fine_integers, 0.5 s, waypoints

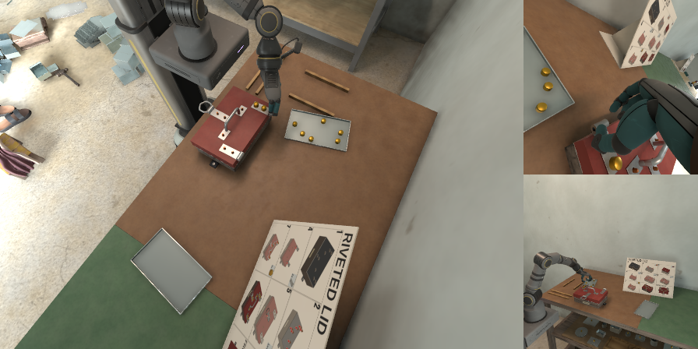R 478 -152 102, 1 -1 -100, 54 -84 1, 14, tips 16 20 94, 14 56 92, 5 36 62. Base. Camera 677 -536 702, -19 29 -94, 86 52 -1
47844,-15206,10215,30049,8755,36,1399,1551,1964,9392,1437,5610,9160,486,3636,6187,0,0,0

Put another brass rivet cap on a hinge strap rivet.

53762,-11353,2380,30516,6807,17,1232,1466,2109,9124,1439,5656,9156,479,3646,6210,-6,7,0
